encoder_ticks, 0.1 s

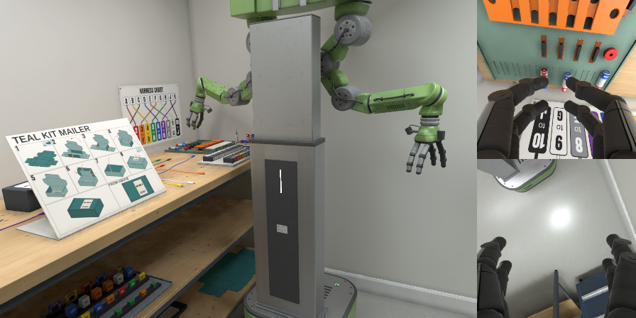R joints 98 -47 70 74 139 121 68, 40 -478 37, 0 0 -100, 89 -46 0, 126, tips 18 -74 147, 18 74 147, -18 74 147, -18 -74 147. L joints 74 8 46 55 28 -107 -31, 215 752 134, 0 37 -93, -99 -15 -6, 22, tips 18 19 147, 18 -18 147, -18 -19 146, -18 19 146. Torso joints 813. Base. Camera -1335 -569 370, 82 54 -22, 54 -84 -5
3165,1517,2846,2892,3625,3423,2822,126,18,-74,147,18,74,147,-18,74,147,-18,-74,147,2886,2140,2572,2673,2367,827,1696,22,18,19,147,18,-18,147,-18,-19,146,-18,19,146,813,0,0,2048

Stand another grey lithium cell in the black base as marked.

3165,1532,2819,2913,3617,3435,2815,126,18,-74,147,18,74,147,-18,74,147,-18,-74,147,2899,2124,2529,2668,2229,1051,1570,21,18,19,147,18,-19,147,-18,-19,146,-18,19,146,813,0,0,2048
